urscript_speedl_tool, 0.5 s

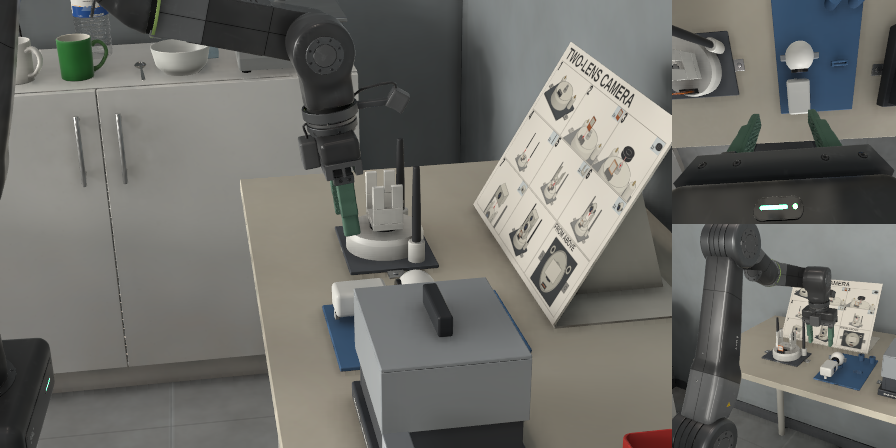R -3 559 1338, 12 99 2, 15 0 -99, 64. Camera 698, -1 39 92, 100 3 0

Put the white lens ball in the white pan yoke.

speedl(in_tool([0.009, 0.048, 0.090, 0.01, -0.20, -0.01]), a=5)
rq_move(108)
